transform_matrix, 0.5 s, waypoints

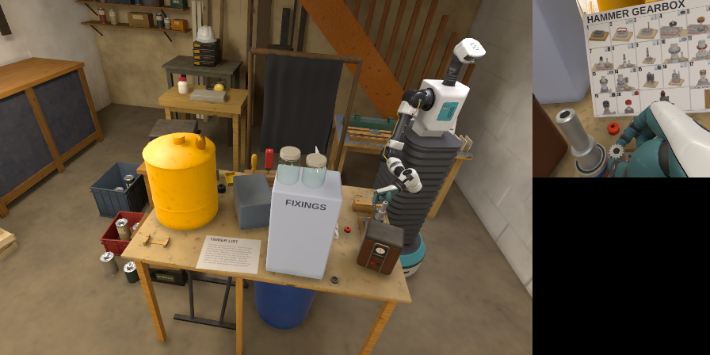R 501 -479 123, 64 -31 -70, -43 -90 0, 4, tips 15 34 124, 15 61 125, 6 45 62, -10 43 56, -22 42 51. Base. Camera 1528 -1156 1038, -81 9 -57, 8 100 5
matrix: 0.637 -0.430 0.640 0.501 -0.300 -0.903 -0.308 -0.479 0.710 0.004 -0.704 0.123; gripper: 0.004; thumb: 0.015 0.034 0.124; index: 0.015 0.061 0.125; middle: 0.006 0.045 0.062; ring: -0.010 0.043 0.056; little: -0.022 0.042 0.051
base: 0.000 0.000 0.000

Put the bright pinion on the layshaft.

matrix: 0.634 -0.443 0.634 0.502 -0.308 -0.897 -0.319 -0.478 0.710 0.007 -0.704 0.112; gripper: 0.000; thumb: 0.017 0.047 0.120; index: 0.017 0.049 0.121; ring: -0.010 0.043 0.055; little: -0.021 0.042 0.051
